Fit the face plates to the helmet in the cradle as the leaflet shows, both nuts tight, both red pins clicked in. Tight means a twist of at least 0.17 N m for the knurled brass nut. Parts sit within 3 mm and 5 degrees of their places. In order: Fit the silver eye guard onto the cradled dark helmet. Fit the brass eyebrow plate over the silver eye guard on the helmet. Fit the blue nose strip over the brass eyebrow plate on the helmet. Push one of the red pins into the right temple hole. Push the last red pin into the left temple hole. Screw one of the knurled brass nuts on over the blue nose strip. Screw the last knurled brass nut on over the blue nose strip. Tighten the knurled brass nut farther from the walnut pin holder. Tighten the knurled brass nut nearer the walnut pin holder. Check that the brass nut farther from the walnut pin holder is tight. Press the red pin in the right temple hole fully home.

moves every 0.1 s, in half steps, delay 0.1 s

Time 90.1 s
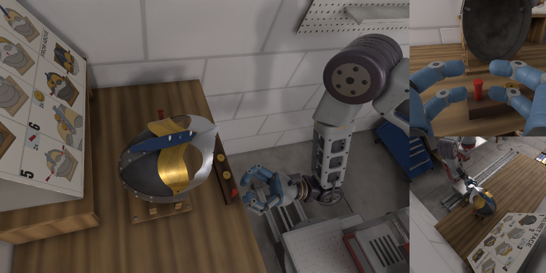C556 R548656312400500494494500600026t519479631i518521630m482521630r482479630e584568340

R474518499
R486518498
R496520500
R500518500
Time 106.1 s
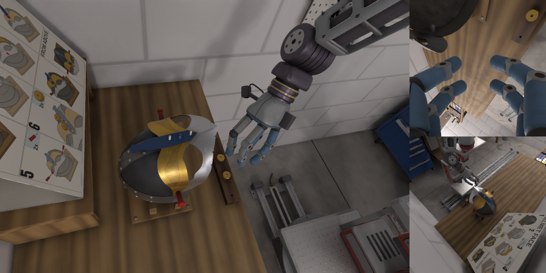C556 R541621319468580450583549526036t518472646i518524646m482525646r482476646e600490320

R513574528472572462500
R509578525472572462500m500501500
R505582523472568464500r500499500
R503580523472566466500
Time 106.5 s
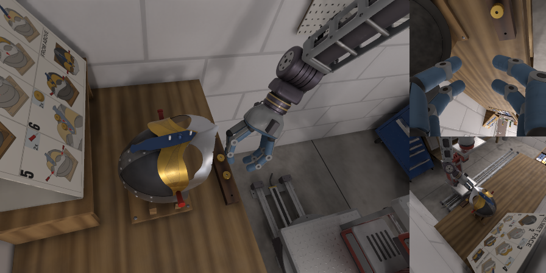C556 R543637325464579451593524472038t518472646i518527647m482527647r482474647e596501329

R502576520476560469500
R500566516479552473500
R501546510486536482500
R501522506493518491500
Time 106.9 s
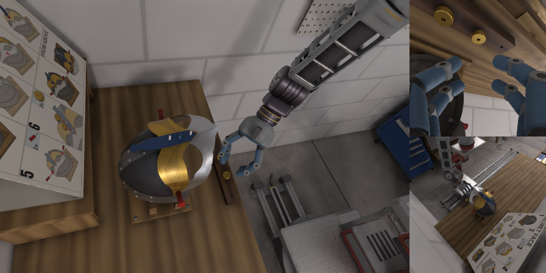C556 R544651328461579452579501438038t518472646i518527647m482527647r482473647e592512336

hold
hold
hold
R495516493500498500500
R492530487
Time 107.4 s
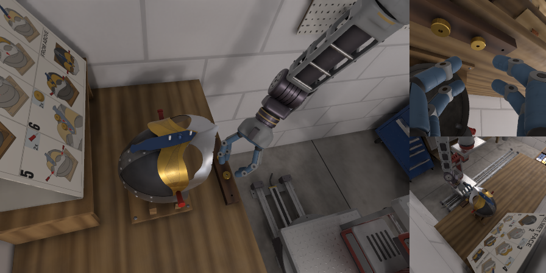C556 R543652328462579452577499437038t518472646i518527647m482527647r482473647e591513336

R490538485
R491532489
R491528491
R493522493
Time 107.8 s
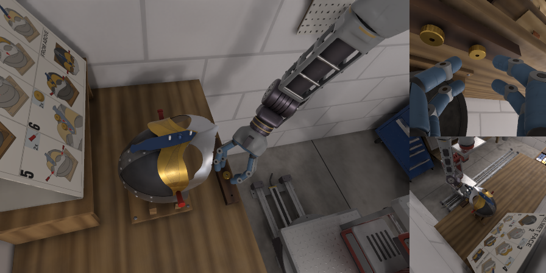C556 R541659325462579452578499437038t518472646i518527647m482527647r482473647e587519336

R495520493
R497518496
R498512496
hold
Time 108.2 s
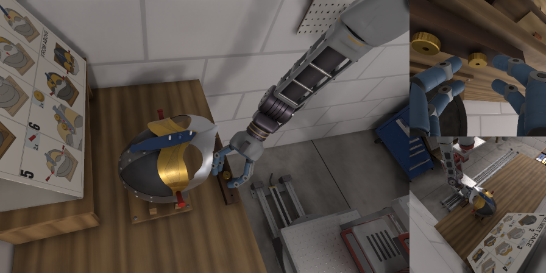C556 R541663324462579452578499437038t518472646i518527647m482527647r482473647e586522336

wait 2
Rt500503500i500497500m500497500r500504500
R498498500t500506500i500493500m500493500r500507500
Rt500509500i500490500m500490500r500510500
Rt500510500i500490500m500490500r500505500
